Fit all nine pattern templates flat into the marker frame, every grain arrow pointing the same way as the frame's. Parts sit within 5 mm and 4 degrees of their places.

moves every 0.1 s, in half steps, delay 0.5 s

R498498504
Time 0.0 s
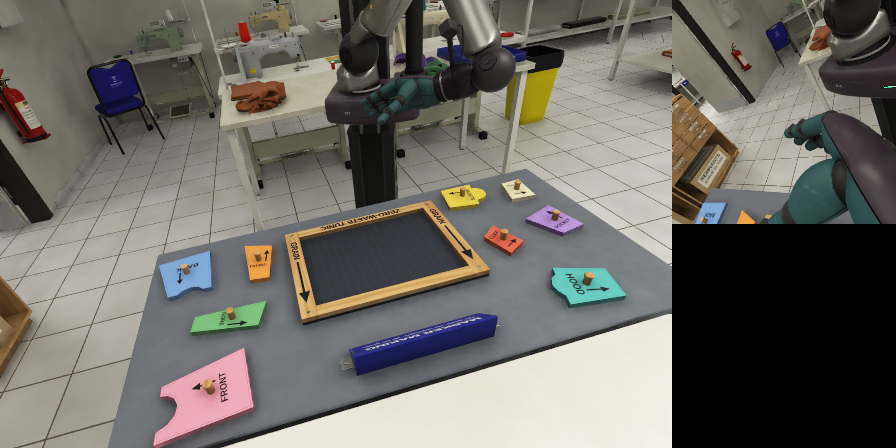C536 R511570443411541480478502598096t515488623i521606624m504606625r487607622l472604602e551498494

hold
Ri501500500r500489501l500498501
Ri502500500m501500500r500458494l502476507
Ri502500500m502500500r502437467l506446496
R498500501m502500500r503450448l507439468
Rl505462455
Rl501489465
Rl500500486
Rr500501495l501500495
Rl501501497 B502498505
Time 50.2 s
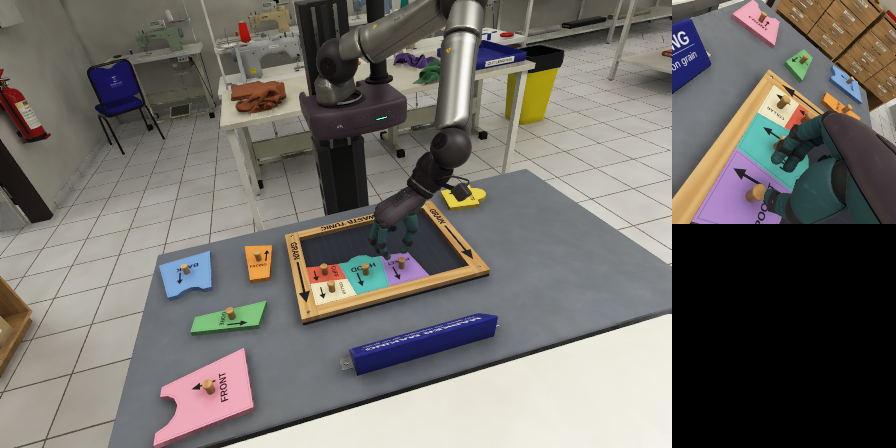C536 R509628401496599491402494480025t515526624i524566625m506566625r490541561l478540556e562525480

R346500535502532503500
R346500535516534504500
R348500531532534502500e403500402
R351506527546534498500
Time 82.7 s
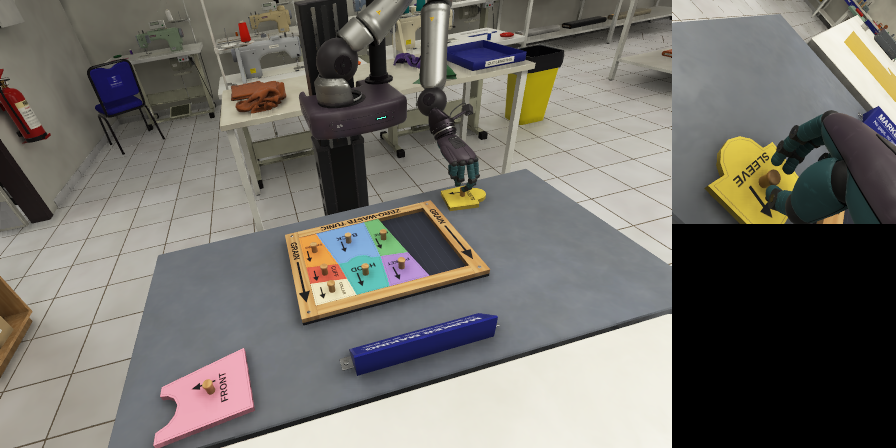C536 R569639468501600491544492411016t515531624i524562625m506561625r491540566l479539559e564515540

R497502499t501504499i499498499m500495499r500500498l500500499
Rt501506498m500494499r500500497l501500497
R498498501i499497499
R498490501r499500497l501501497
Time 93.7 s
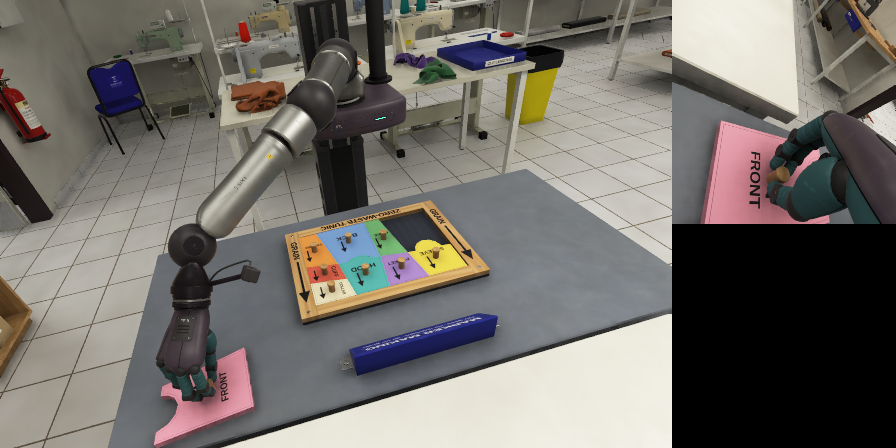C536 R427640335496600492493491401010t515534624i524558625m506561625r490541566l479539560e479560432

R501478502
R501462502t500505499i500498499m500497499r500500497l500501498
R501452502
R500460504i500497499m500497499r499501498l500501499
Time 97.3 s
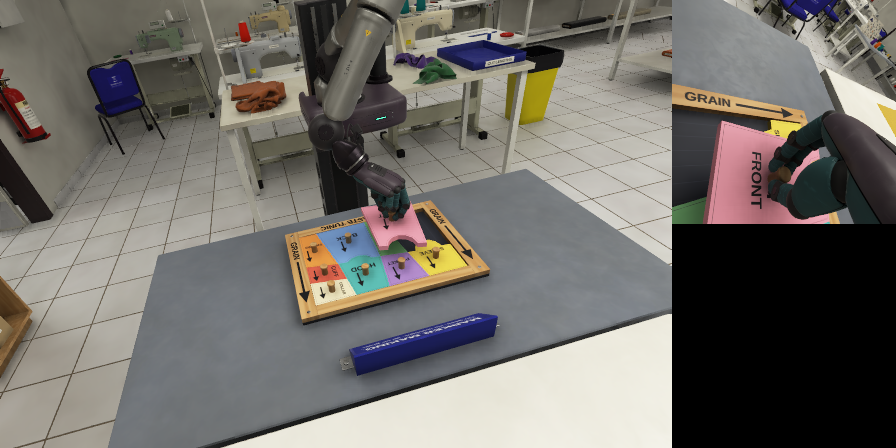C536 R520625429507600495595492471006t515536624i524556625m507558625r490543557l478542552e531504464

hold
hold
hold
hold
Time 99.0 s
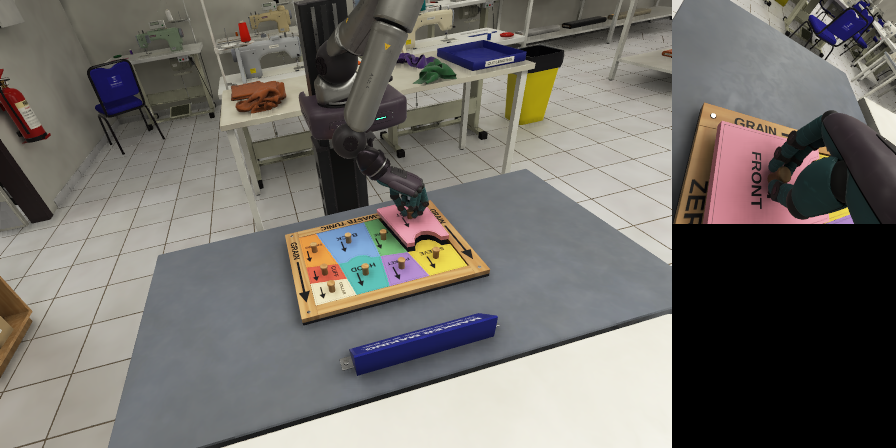C536 R528633437507600498598493481006t515536624i524556625m507558625r490543557l478542552e535508461

R501506486497502499500
R500506496492500498500
R498510504489500497500
R496510505489500497500
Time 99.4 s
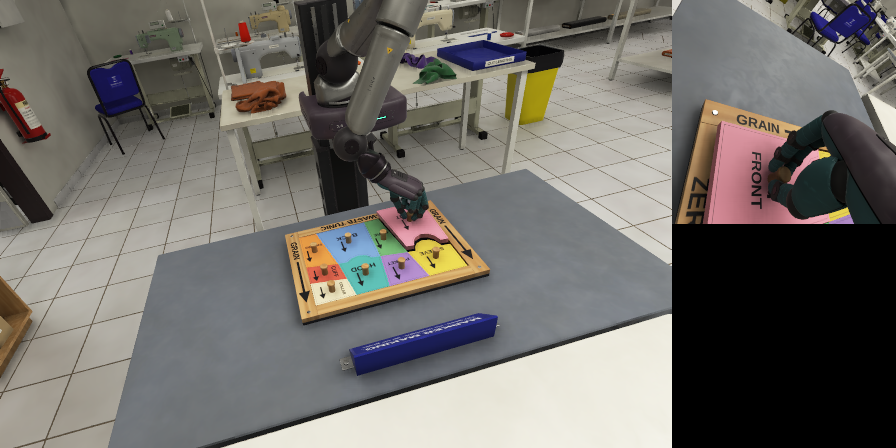C536 R528636437506600499598494481006t515536624i524556625m507558625r490543557l478542552e536511460

R498510504
R498506504
R499504503499500498500
hold
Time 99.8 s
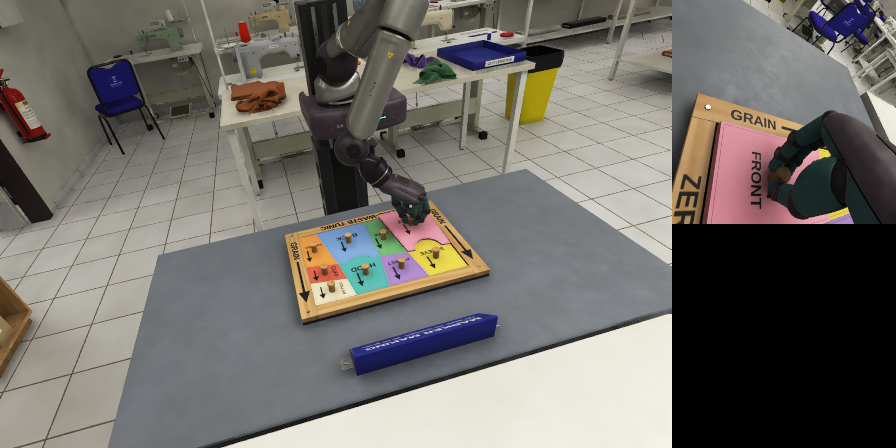C536 R528637435507600497598493481006t515536624i524556625m507558625r490543557l478542552e536513459

hold
hold
Rt500503499i500499499m499498499
R499498503t501500500i500501500m500499500
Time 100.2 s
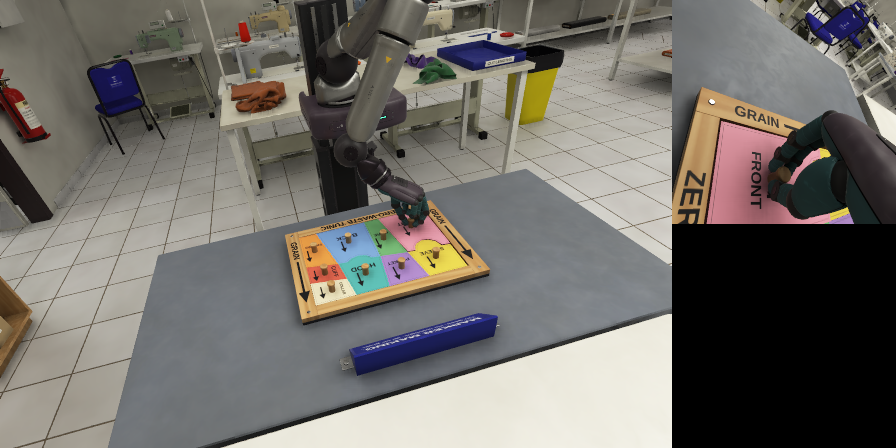C536 R528639435507599493598491481006t515536624i524556625m507558625r490543557l478542552e536514458

R499496503t500498500i500502500m500502500
R497490502t500499500
R497468502t500498500i500503500m500503500
R497440502t500495500i500507500m500506500r500500501l500500501
R498406501497500499500t500482500i500515500m500514499r500500503l500500503e486420565
R497386502493500497500t500484500i500517500m500515500r500499504l501498505e475404583
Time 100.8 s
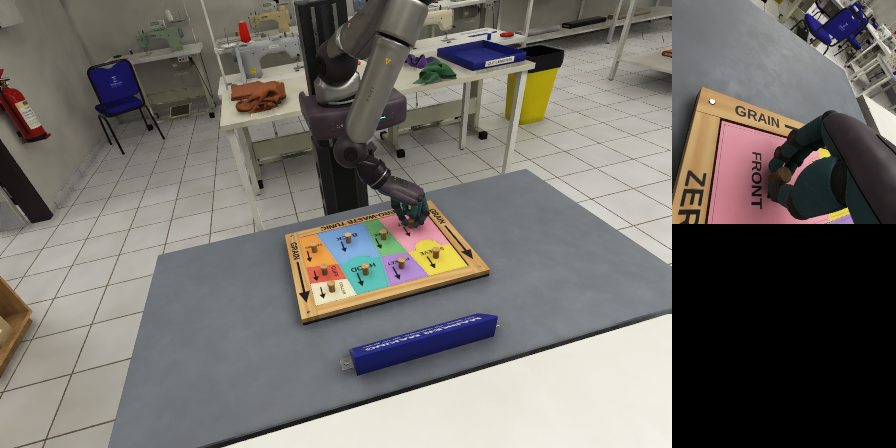C536 R528639435508599493598491481008t515535624i524557625m507559626r490543557l478542552e536514458

R498386504484500493500t500489500i500512500m500510500l500499503e466408584
R495402508474500488500t500497500r500497504l501498504e460424569
R494438506471500487500i500501500r500498504
R495470503474500488500r500499504l501499503
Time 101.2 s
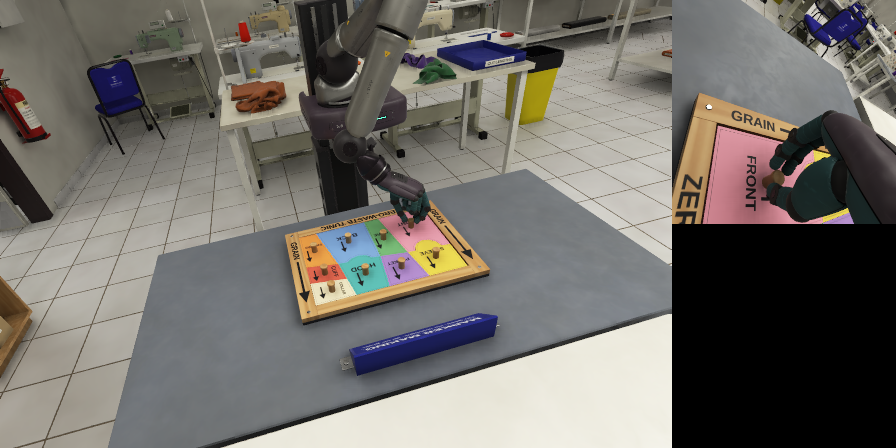C536 R528632435508599493598491481018t515530625i524562625m507564625r490542557l478542552e534506463

R497492502483500492500
hold
hold
hold
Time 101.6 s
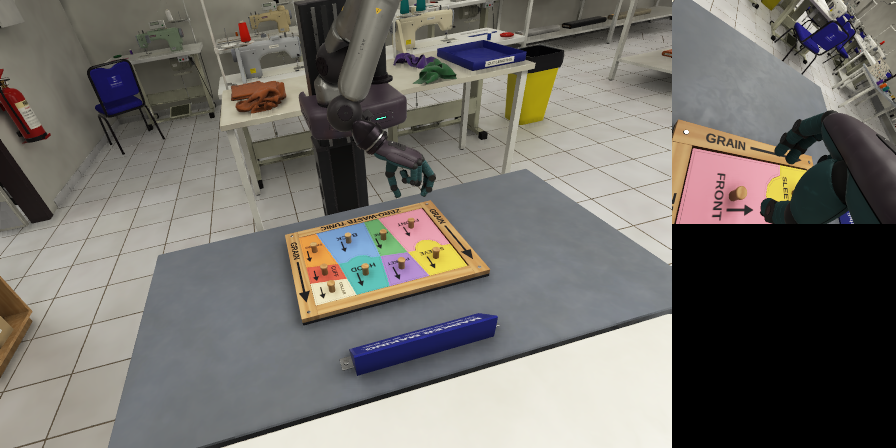C536 R528614435512598482597484483045t515516625i524577625m507577625r490540563l478539557e528492476

hold
hold
hold
hold
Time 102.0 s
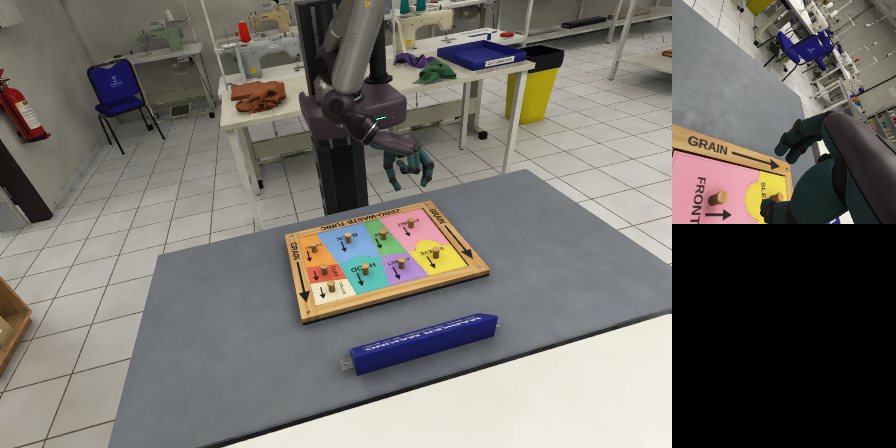C536 R528611435517595473596479484045t515516625i524577625m507577625r490540565l479539559e527492475

hold
hold
hold
hold
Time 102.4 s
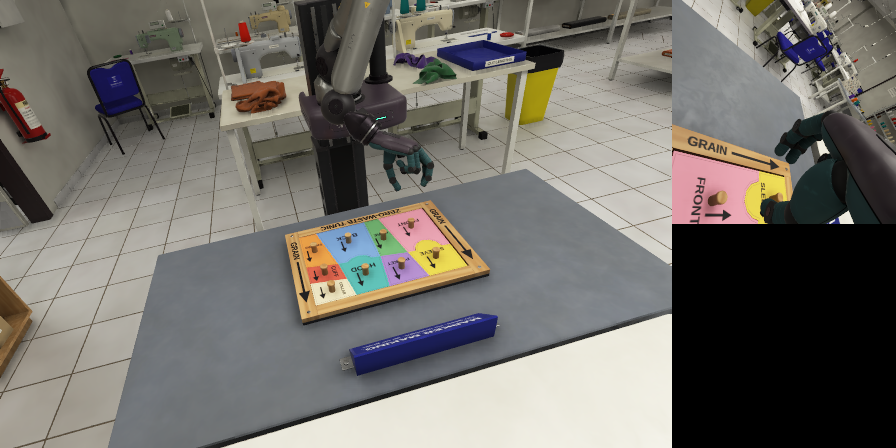C536 R528612435517595473596478484045t515516625i524577625m507577625r490540565l479539559e527492475

hold
hold
hold
hold
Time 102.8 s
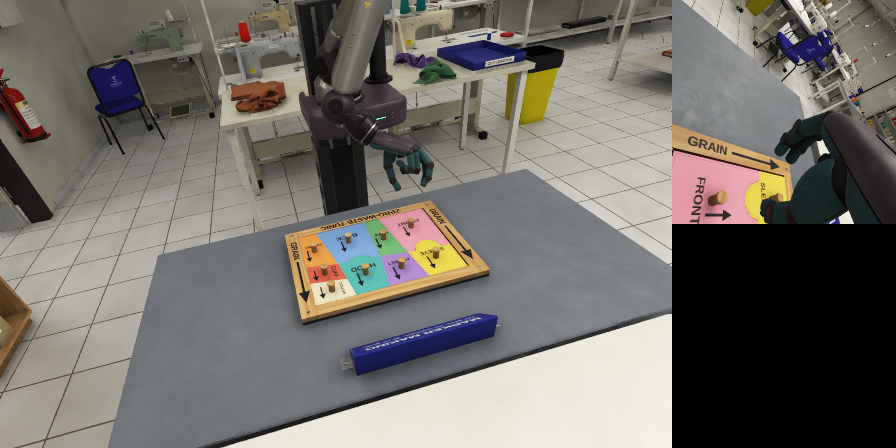C536 R528612435517595473596479484045t515516625i524577625m507577625r490540565l479539559e527492475

done
